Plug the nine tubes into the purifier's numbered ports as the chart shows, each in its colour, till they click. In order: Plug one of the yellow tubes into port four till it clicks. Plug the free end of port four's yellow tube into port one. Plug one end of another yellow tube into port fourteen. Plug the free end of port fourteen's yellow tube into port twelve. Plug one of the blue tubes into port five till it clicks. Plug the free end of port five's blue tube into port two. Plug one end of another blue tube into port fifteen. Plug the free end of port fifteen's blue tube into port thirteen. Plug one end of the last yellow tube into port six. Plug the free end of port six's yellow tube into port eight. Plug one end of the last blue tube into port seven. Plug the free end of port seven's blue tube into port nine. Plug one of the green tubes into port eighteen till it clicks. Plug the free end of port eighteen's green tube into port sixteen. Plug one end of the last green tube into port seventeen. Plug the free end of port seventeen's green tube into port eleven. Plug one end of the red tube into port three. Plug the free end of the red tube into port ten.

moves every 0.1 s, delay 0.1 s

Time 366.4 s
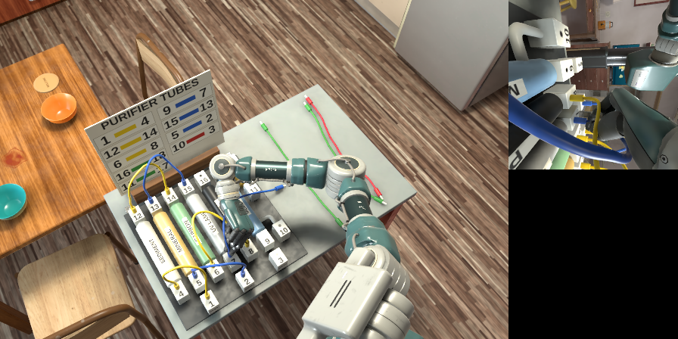C560 R483800362462564433579484440000t515538625i516554626m507544564r490541557l479540552e558763396

R501513500500501500500m500501499
R501515501499501500500m500501499r500501499l500501499
R501518501t507544473r500502499
hold
hold
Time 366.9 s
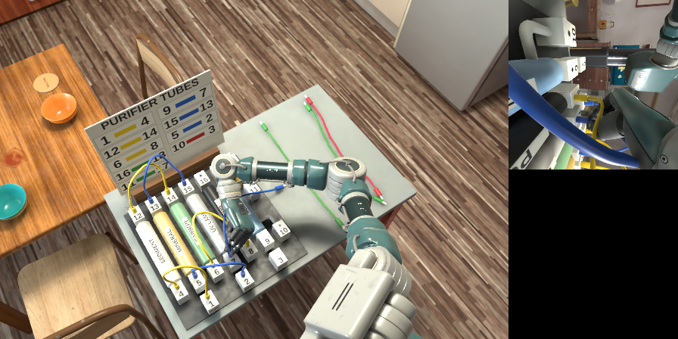C560 R483801363460562432579485440000t514540624i516556627m507545563r490543556l478542551e558764396

hold
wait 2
R501511498
R500506498
R500501498
R500497498
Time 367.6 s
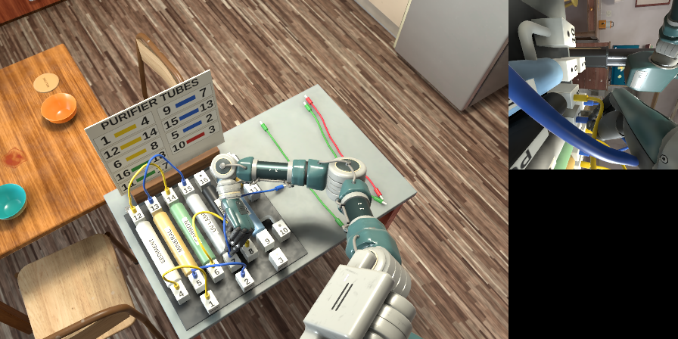C560 R483801363461562432579485440000t514540624i516556627m507545563r490543556l478542551e558764396

R500497499
hold
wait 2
Rt506540476i510454471
Rt505533482i508461478m500500499r499500499
Rt504526488i506468485m500501498r499501498l500501499
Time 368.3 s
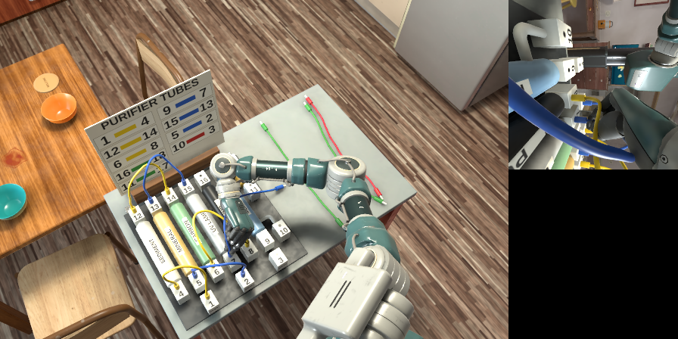C560 R483800363461563433578484440000t514540624i516555626m507545562r490543555l478542550e559763396

Rt503522491i505473488m500500499r500501499
Rt504527488i506469485
R500500499t504531485i507465481m500500501r500500501l501499501
Rt504528487i506468484m500500502r500499501
R500501499t502512494i503485493m500499505r500497503l501499503
R500502499t501494499i500506499m500499508r500496506l501498505
Rt501488500i499513499m500499510r500498509l501498506
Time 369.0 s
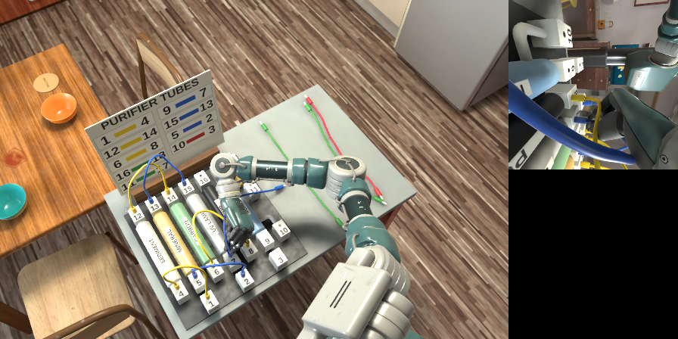C560 R483800363461563433578484440000t515538624i517556626m507544566r490541558l478541553e559763396

Rt501486501i498514499m500499508
Rt500487501m500499504
R503495501t500493500i499502500r500500502l500500502
R506486506500502501500t500497500i500498500
R510476509500505502500l500500502
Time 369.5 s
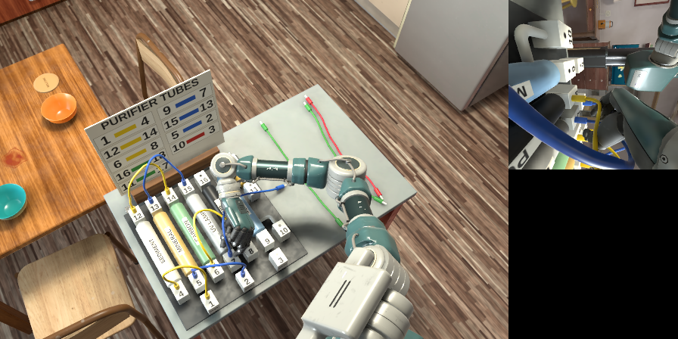C560 R484798364460563433578485439017t515523624i515568625m507543574r490540566l479540558e560762397

R514469507500510503500t500501500i500498500
R515471501500514503500t500502500l500499501
R513481495500517502500t500504500
R506492497499516500500
R499498507499515498500t500503500
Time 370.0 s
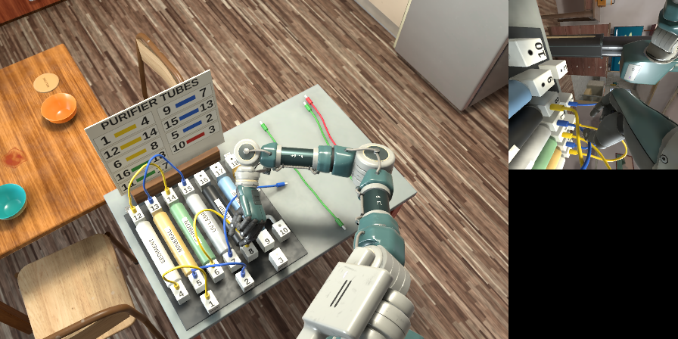C560 R489787366444562445562487423013t515526624i515566625m507543574r490540566l478539560e577753399

R496496515499511497500
R500488516
R503485511500502499500
R503490505
hold
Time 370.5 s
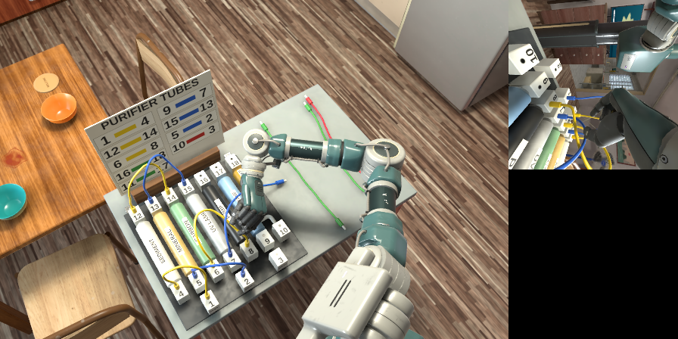C560 R489783373441563450553484417012t515528624i515566625m507543574r490540566l478539560e580749399

hold
hold
hold
R503493505504503497500
R505487512508505494500
R507490517511508491500
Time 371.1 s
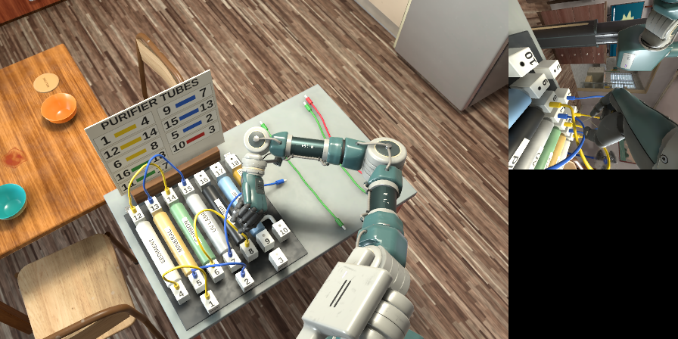C560 R489781375441568456550487414012t515528624i515566625m507543574r490540566l478539560e581747399

R509500519512508489500
R512508520513508488500
R515512520513507487500
R518515520514507487500
R520518520514506486500
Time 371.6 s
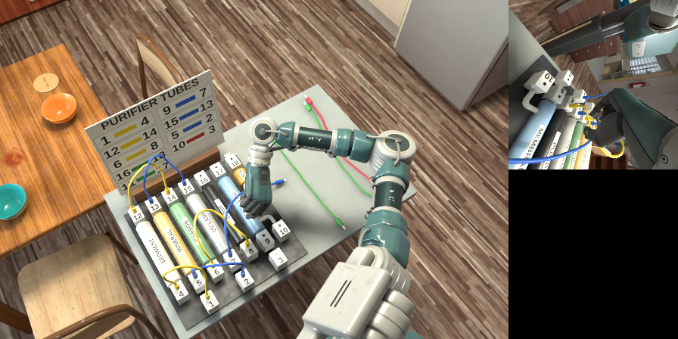C560 R496785387453586480536498407012t515528624i515566625m507543574r490540566l478539560e584741400

R521520521513505486500
R522521523513504486500
R523521525513503485500
R523521526514502485500
R522520530514500485500
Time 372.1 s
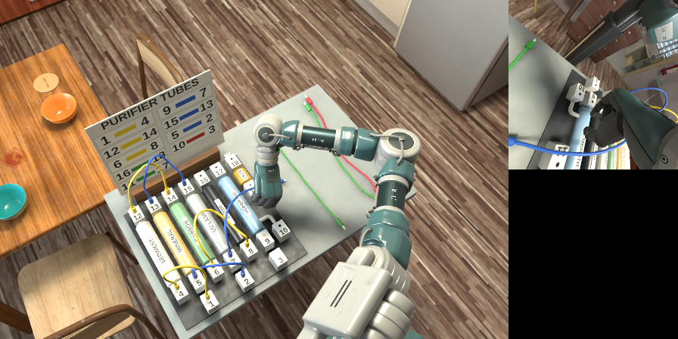C560 R508797400476597504531511406012t515528624i515566625m507543574r490540566l478539560e585740400

R521520533514499485500
R519520536513499486500
R516521535512499487500
R511521529510498490500
R506519521508498492500
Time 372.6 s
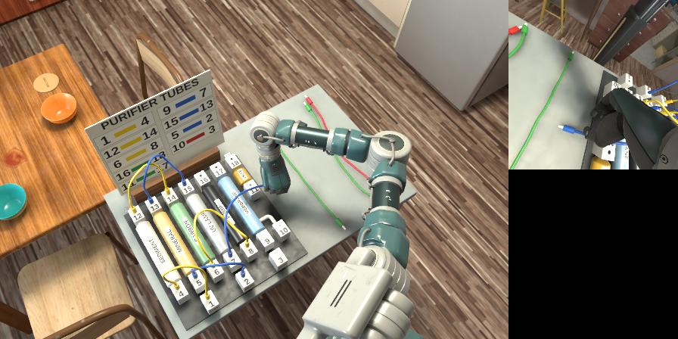C560 R518808419498597524537523410012t515528624i515566625m507543574r490540566l478539560e580744400

R503511511
R501504503502499498500
hold
hold
R500499498
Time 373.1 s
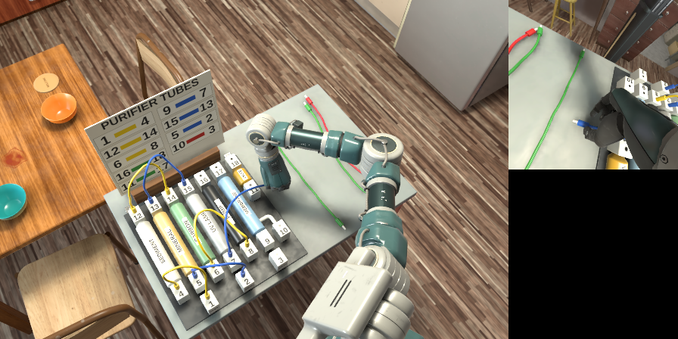C560 R518811422502596528539525411012t515528624i515566625m507543574r490540566l478539560e578746400

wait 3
R499507500500500501500
R499514502500499502500
R499517503
R500513502
R500508500
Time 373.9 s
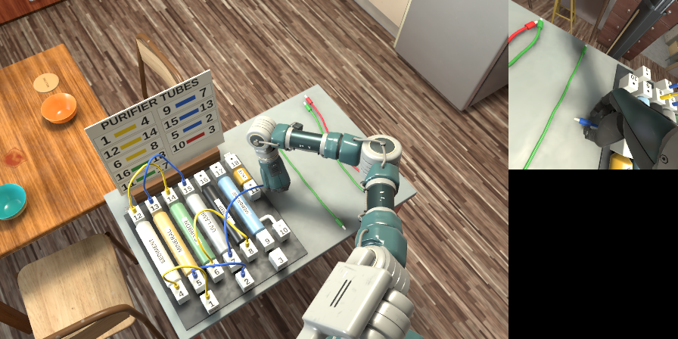C560 R518816423500596527539525412012t515528624i515566625m507543574r490540566l478539560e577748400

R501504499
R501502499
hold
hold
hold
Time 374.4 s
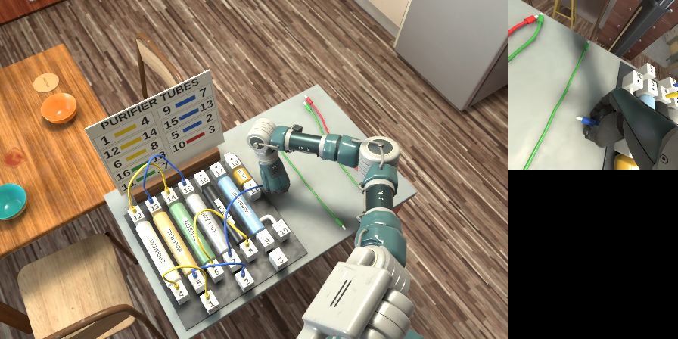C560 R518818423500596527539525412012t515528624i515566625m507543574r490540566l478539560e577748400

hold
hold
hold
R500498499
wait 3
Rt500504500i500495500
hold
Rt499504500i500495500
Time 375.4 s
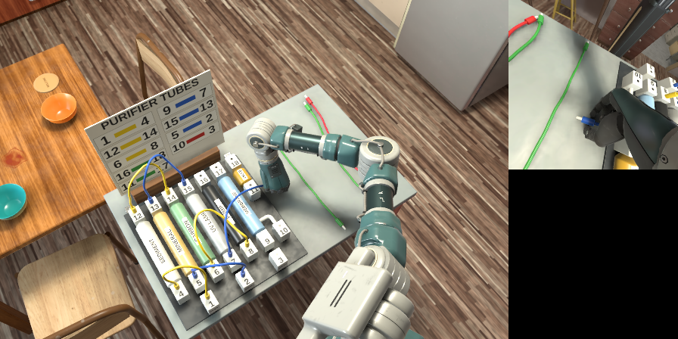C560 R518818424500596527539525412007t515531624i515563625m507543574r490540566l478539560e577748400

Rt500504500i501495500
Rt500504500i501495500
Rt500504500i501495500
Rt500504499i500495499
Rt501513495i502487494m500500498r500500498l501501498
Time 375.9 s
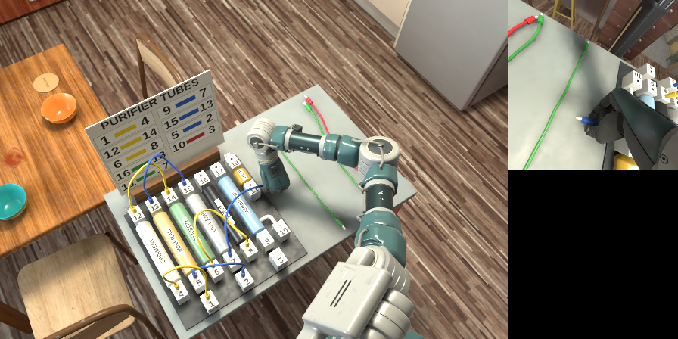C560 R518818424500596527539525412002t515534625i516559626m507543574r490540566l478539560e577748400

Rt502522491i504478490m500500497r500500497
Rt503525490i505477489m500500497l501500497
Rm500500497r500500497l500500497
Rm500500497r500500497
Ri505477489m500500497r500500497l500500498
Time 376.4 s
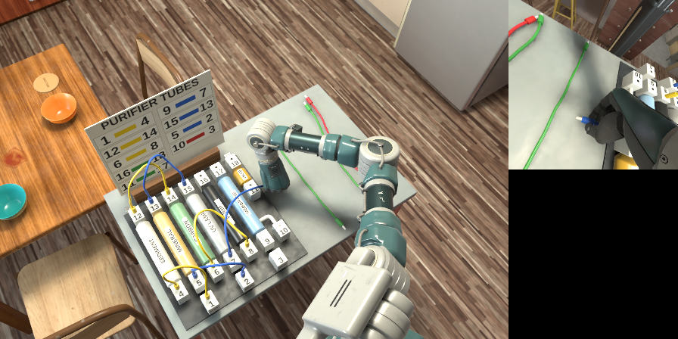C560 R518818424500596527539525412000t515535624i516557625m507543569r490540561l479539555e577748400

Rm500500497r500500497l501501498
hold
R500498498m500500497r500501497l500501498
R500492497499500502500
R499485494498500505500m500500497l500501498
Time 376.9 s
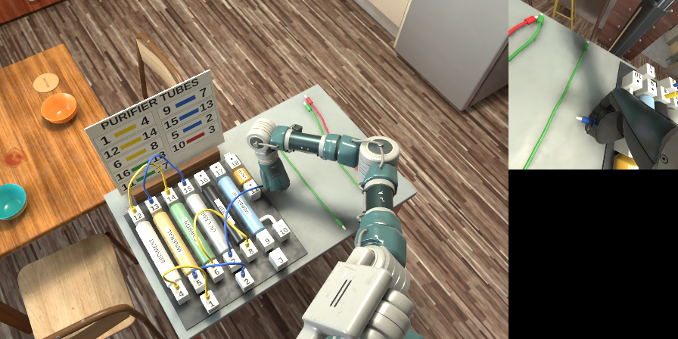C560 R518817423499596527539525411000t515535624i516557625m507544565r490541558l479541553e577748400

R496477488497500509500
R493472481495500513500m500501498r499501499l500501499
R492471476494500516500
R493472473493501517500
R495475470492502517500r500502499
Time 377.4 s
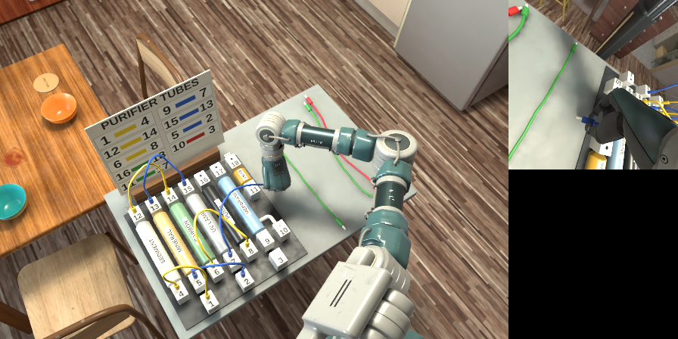C560 R514806415481596520534526410001t515535624i516557625m507545563r490542556l478542551e585741400

R497478469491503518500
R498481469491504518500
R499483469491505518500
R499486469492506517500
R499488469492507517500
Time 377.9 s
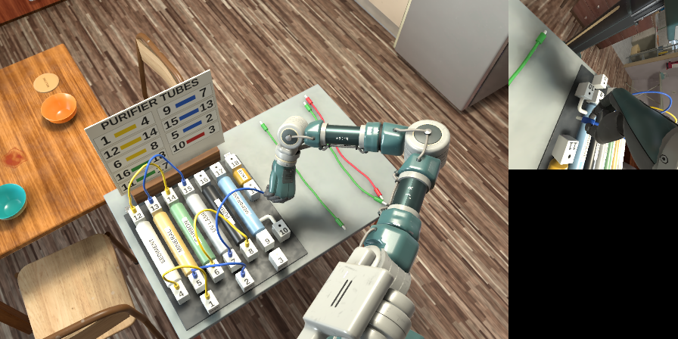C560 R512795398451587508519520404001t515535624i516557625m507545563r490543556l478542551e601722394

R500490469492507517500
R500492469492507517500
R500495470492508517500
R498498471492509516500
R497503473493510516500
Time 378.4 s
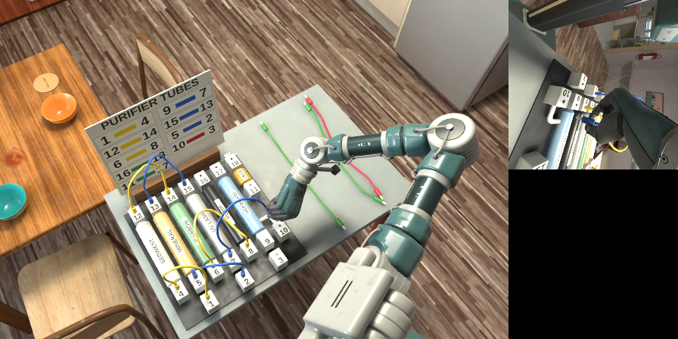C560 R510791383429570506501509400001t515535624i516557625m507545563r490543556l478542551e608710388

R495509475494510515500
R494517481495508513500
R492521487496506510500
R494516494
hold
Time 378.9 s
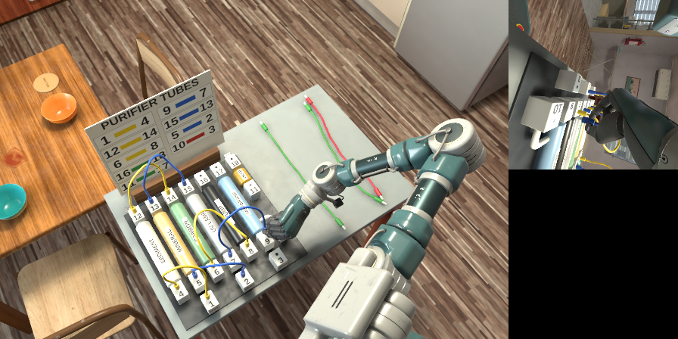C560 R507797376418556511487500401001t515535624i516557625m507545563r490543556l478542551e609715388

hold
hold
hold
hold
R500504499500500503500
R500509499499500505500
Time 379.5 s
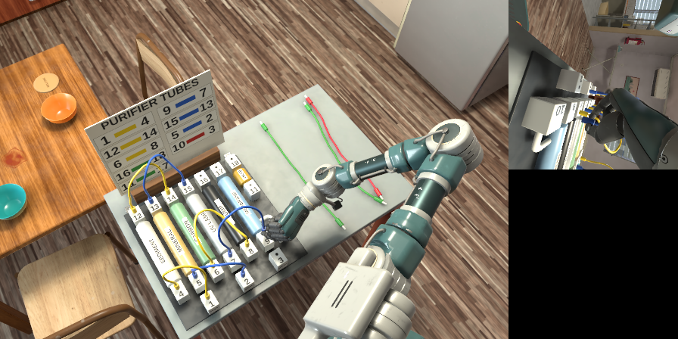C560 R507798376418556511487500401001t515535624i516557625m507545563r490543556l478542551e609716389

R500509499
R500506500500500502500
R500505499
R500505498
R500504499
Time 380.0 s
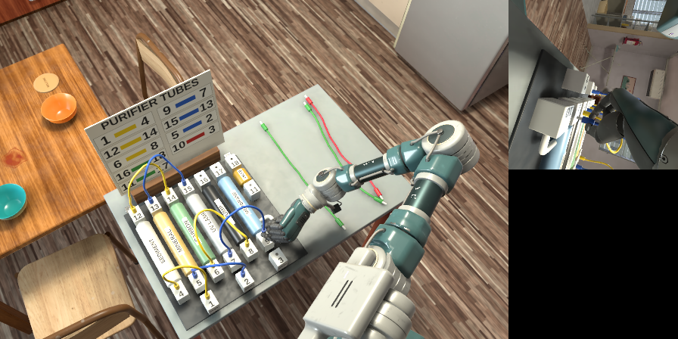C560 R507801376415552510487499401001t515535624i516557625m507545563r490543556l478542551e608718390

R501502499
hold
hold
hold
hold
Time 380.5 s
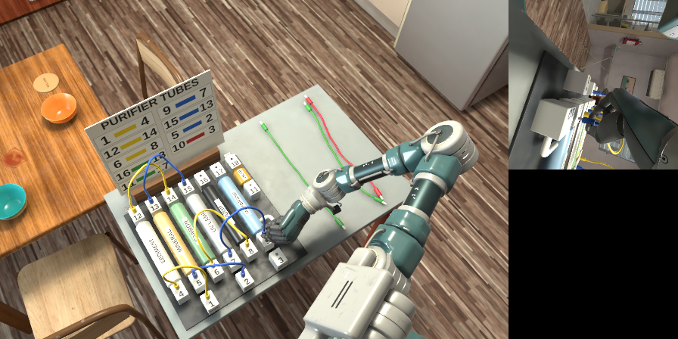C560 R507802376415552510487498401000t515535624i516557625m507545563r490543556l478542551e608718390

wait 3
R500504501t505534482i507467481
R500507502499500499500t507540477i509462476
R500509503498500499500t507541477i509461475
R500509504497500500500t507540477i509460474
R501511504
R501512505498501499500t508537478i510457472
